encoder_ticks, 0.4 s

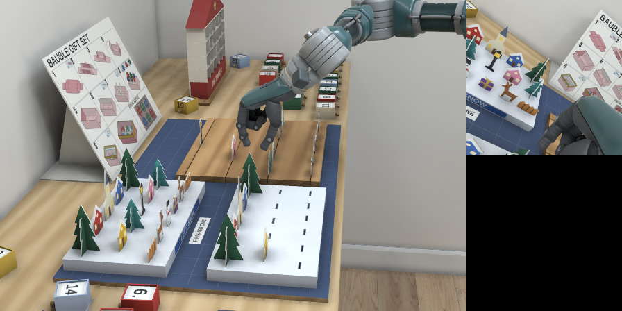R joints 85 32 -88 105 42 -85 86, 601 -34 139, 12 -1 -99, 97 -19 11, 9, tips 15 30 124, 15 64 126, 7 43 74, -10 40 66, -21 39 59. Torso joints 669. Base. Camera 498 1237 654, 11 -91 -39, -99 -11 -2
3014,2408,1042,3241,2525,1077,3031,9,15,30,124,15,64,126,7,43,74,-10,40,66,-21,39,59,669,0,0,2048

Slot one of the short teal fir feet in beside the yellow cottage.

2993,2576,1058,3258,2536,1181,2923,9,15,29,124,15,65,125,7,43,74,-10,40,66,-22,39,59,669,0,0,2048
